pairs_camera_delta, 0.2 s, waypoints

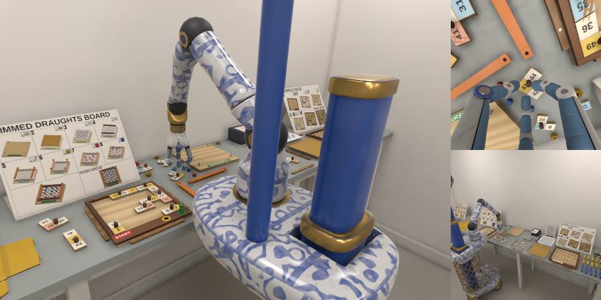R -187 65 1155, -3 93 36, -94 -15 30, 24, tips 0 -21 146, 17 10 147, -17 10 147. Base. Camera 542, 3 -93 -36

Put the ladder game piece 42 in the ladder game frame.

position x=-3 y=+0 z=+2 grip=-1 thumb thumb_x=+0 thumb_y=+1 thumb_z=+1 index index_x=+0 index_y=+0 index_z=+0 middle middle_x=+0 middle_y=+0 middle_z=+0 | base forward=+0 left=+0 turn_left=+0.0
